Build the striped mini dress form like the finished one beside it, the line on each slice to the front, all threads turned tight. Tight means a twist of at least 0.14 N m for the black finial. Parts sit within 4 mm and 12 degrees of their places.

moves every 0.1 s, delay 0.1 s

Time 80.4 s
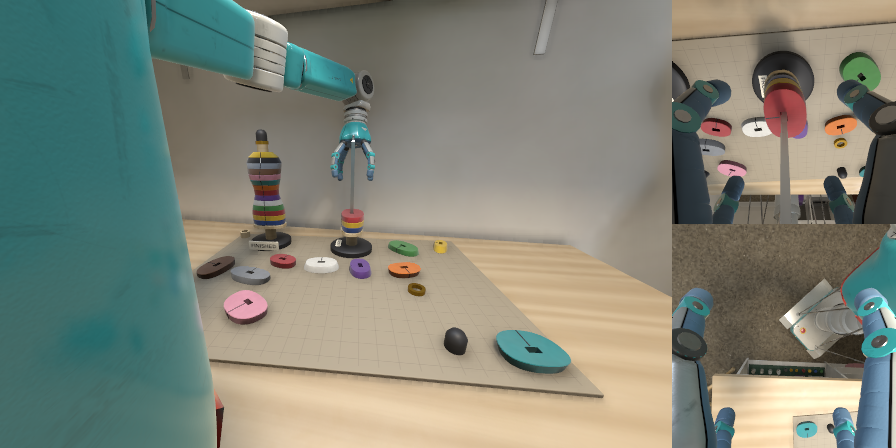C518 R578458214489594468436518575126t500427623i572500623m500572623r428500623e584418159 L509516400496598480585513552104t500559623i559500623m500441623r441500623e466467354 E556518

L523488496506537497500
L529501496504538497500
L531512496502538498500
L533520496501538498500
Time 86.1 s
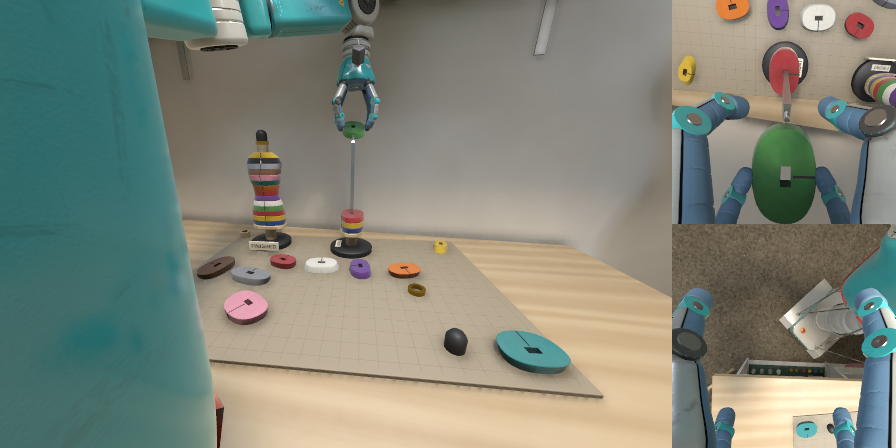C518 R578458214489594468436518575126t500427623i572500623m500572623r428500623e584418159 L508488392500600499429499430074t500542623i543500623m500455623r456500623e450453352 E556518

L497496482482505499500r511500498
L497497483483504500500m500514498
L497498487488503500500r512500499
L498500492493502500500r513500499
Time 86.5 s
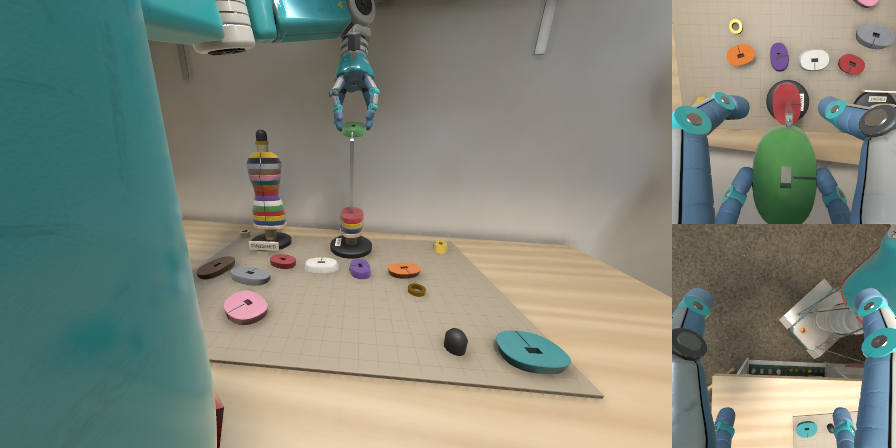C518 R578458214489594468436518575126t500427623i572500623m500572623r428500623e584418159 L507487385501597475424484436073t500542623i543500623m500456623r455500623e453455353 E556518

L499506496
L499511498r514500499
L499513499
L499512499r514500499
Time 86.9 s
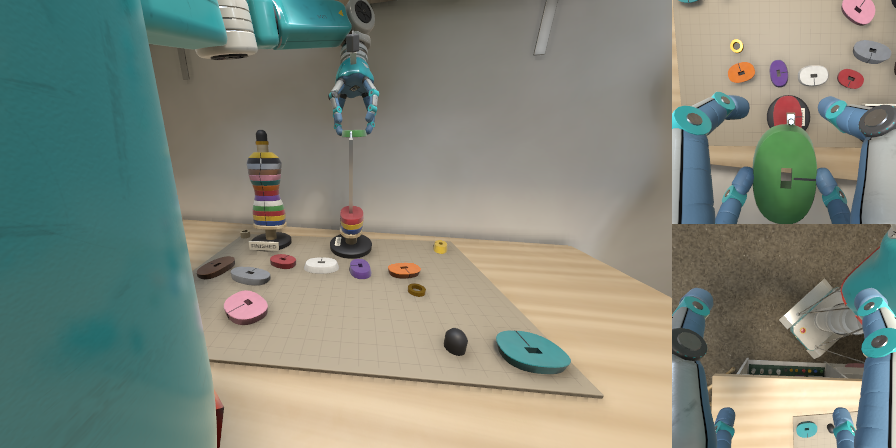C518 R578458214489594468436518575126t500427623i572500623m500572623r428500623e584418159 L507490383500595469423480439072t500542623i543500623m500457623r455500623e453456353 E556518

L499506499m500497501r498500501
Lm500491502r492500501
Lm500490502r491500501
Lr494500500
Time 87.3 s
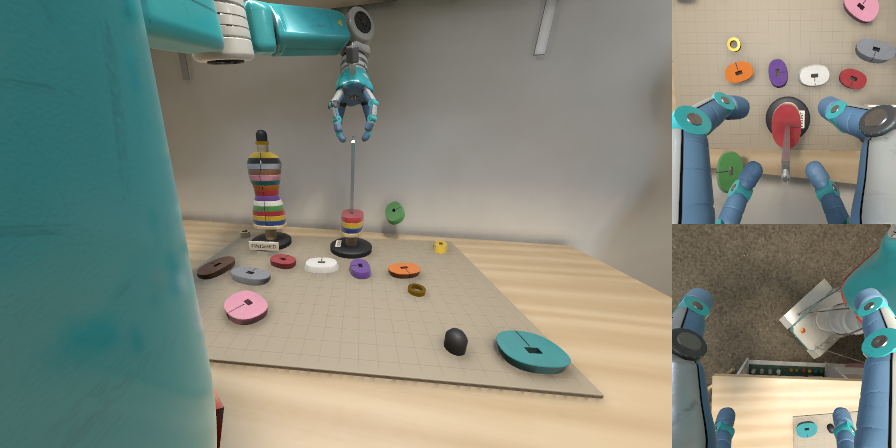C518 R578458214489594468436518575126t500427623i572500623m500572623r428500623e584418159 L507493382500595469423480439065t500542623i543500623m500463623r463500623e452458354 E556518

Lm500497500
Lr498500500
hold
hold
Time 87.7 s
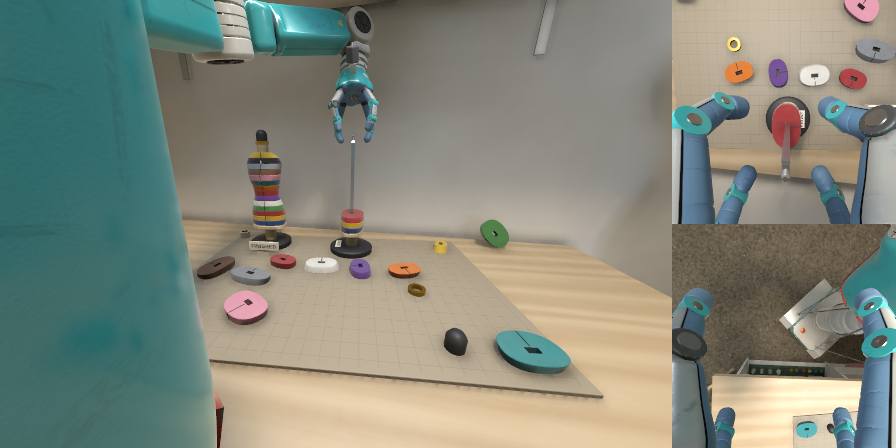C518 R578458214489594468436518575126t500427623i572500623m500572623r428500623e584418159 L507493382500595469423480439071t500542623i543500623m500458623r458500623e452458354 E556518

L499489500
L500480501
L500482504505499500500
L500488508510498500500
